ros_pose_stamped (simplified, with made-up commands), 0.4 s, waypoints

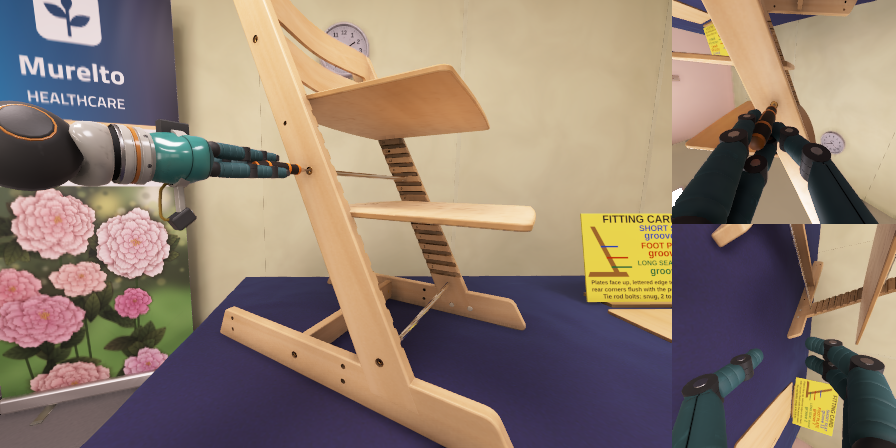R 484 -388 222, 83 25 -49, 47 15 87, 46, tips 0 -32 145, 12 31 147, -12 32 146. L 610 165 399, 84 -54 0, 54 84 -1, 0, tips 0 -7 148, 12 -34 158, -12 -13 157. Base. Head 5 7. Camera 199 9 364, 99 9 -13, 9 -100 0
right_pose: {position: {x: 0.4843, y: -0.3880, z: 0.2220}, orientation: {x: 0.511, y: 0.697, z: 0.403, w: 0.301}}
right_gripper: {position: 0.0462}
right_thumb: {thumb_x: 0.0000, thumb_y: -0.0319, thumb_z: 0.1454}
right_index: {index_x: 0.0115, index_y: 0.0313, index_z: 0.1467}
right_middle: {middle_x: -0.0115, middle_y: 0.0316, middle_z: 0.1463}
left_pose: {position: {x: 0.6101, y: 0.1651, z: 0.3989}, orientation: {x: 0.196, y: 0.679, z: -0.202, w: 0.678}}
left_gripper: {position: 0.0000}
left_thumb: {thumb_x: 0.0000, thumb_y: -0.0071, thumb_z: 0.1477}
left_index: {index_x: 0.0115, index_y: -0.0344, index_z: 0.1576}
left_middle: {middle_x: -0.0115, middle_y: -0.0132, middle_z: 0.1565}
base: {forward: 0.0000, left: 0.0000, turn_left: 0.000}
head: {pan: 0.094, tilt: 0.127}

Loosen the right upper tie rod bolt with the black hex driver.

right_pose: {position: {x: 0.4853, y: -0.3885, z: 0.2222}, orientation: {x: 0.512, y: 0.697, z: 0.403, w: 0.301}}
right_gripper: {position: 0.0463}
right_thumb: {thumb_x: 0.0000, thumb_y: -0.0316, thumb_z: 0.1455}
right_index: {index_x: 0.0115, index_y: 0.0311, index_z: 0.1467}
right_middle: {middle_x: -0.0115, middle_y: 0.0313, middle_z: 0.1462}
left_pose: {position: {x: 0.6142, y: 0.1635, z: 0.3949}, orientation: {x: 0.135, y: 0.691, z: -0.258, w: 0.662}}
left_thumb: {thumb_x: 0.0000, thumb_y: -0.0377, thumb_z: 0.1236}
left_index: {index_x: 0.0115, index_y: 0.0304, index_z: 0.1357}
left_middle: {middle_x: -0.0115, middle_y: -0.0292, middle_z: 0.1576}
base: {forward: 0.0000, left: -0.0001, turn_left: 0.000}
head: {pan: 0.092, tilt: 0.127}
